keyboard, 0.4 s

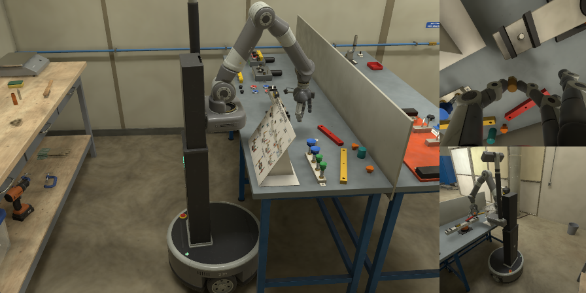R 433 953 1906, 1 100 1, 42 -1 91, 14, tips 0 -21 175, 30 99 175, 0 16 177, -30 98 175. Base. Camera 1078, -1 51 86, 100 1 0

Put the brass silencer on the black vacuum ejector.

> a18 r41 w92 q28 x14 ring 0 -3 1
